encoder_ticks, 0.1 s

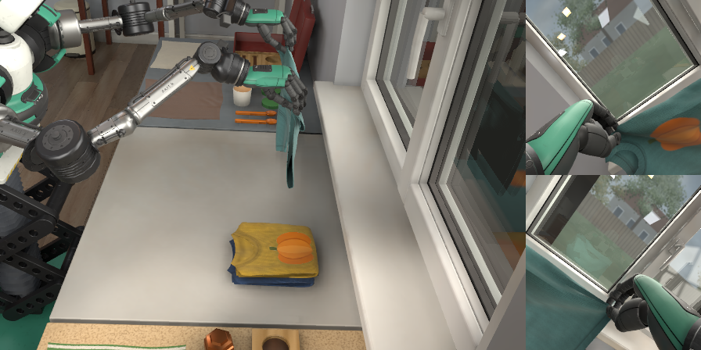R joints 100 33 -65 77 37 -60 44, 768 -163 320, 52 -1 -85, 85 1 52, 0, tips 18 45 121, 22 60 126, 4 57 125, -12 53 122, -28 54 109. L joints 101 32 -66 76 36 -59 46, 770 153 328, 54 0 -84, -84 0 -54, 0, tips 17 -42 123, 21 -58 125, 4 -57 125, -13 -52 122, -27 -54 109. Torso joints 177. Base. Camera 649 -1189 870, 5 81 -58, 100 -2 6
3181,2424,1314,2920,2464,1367,2547,0,18,45,121,22,60,126,4,57,125,-12,53,122,-28,54,109,3198,2412,1297,2912,2461,1371,2572,0,17,-42,123,21,-58,125,4,-57,125,-13,-52,122,-27,-54,109,177,0,0,2048

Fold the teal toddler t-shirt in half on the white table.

3164,2456,1317,2984,2459,1344,2570,0,20,69,108,20,42,118,5,48,121,-12,53,122,-27,54,109,3193,2449,1280,2979,2462,1353,2605,0,16,-53,119,20,-49,122,5,-53,123,-13,-52,122,-27,-55,109,176,0,0,2048
